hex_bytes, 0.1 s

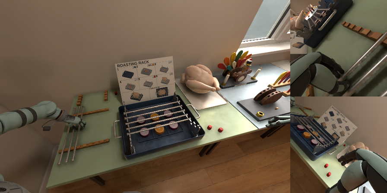R 459 375 189, -19 98 1, -41 -9 91, 80, tips 12 -7 104, 17 85 105, 3 85 106. L -421 608 378, -9 100 -2, -97 -9 -24, 18, tips 13 -24 105, 18 -54 106, 4 -55 105. Base. Head 16 37. Camera 628, -2 68 73, 100 3 0

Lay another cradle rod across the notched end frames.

800800800800800800029800800800800800800800800800800800800800800800DBC7FF7B180080082680080082D7FD800800800800800
